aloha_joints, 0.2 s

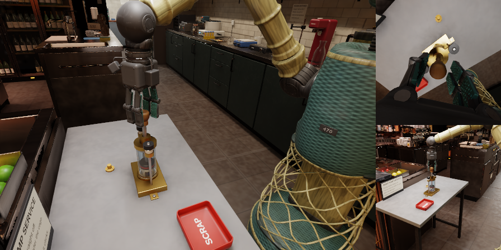R joints 146 17 17 85 -26 -67 -97, 823 -261 236, 1 -1 -100, -92 -39 0, 51. Torso joints 482. Base. Camera 1037 231 496, -53 -70 -48, -81 59 3
[2.549, 0.300, 0.289, 1.478, -0.451, -1.165, -1.700, 0.46, 0.482, 0.000, 0.000, 0.000]

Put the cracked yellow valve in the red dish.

[2.567, 0.299, 0.296, 1.440, -0.442, -1.220, -1.714, 0.46, 0.482, 0.000, 0.000, 0.000]
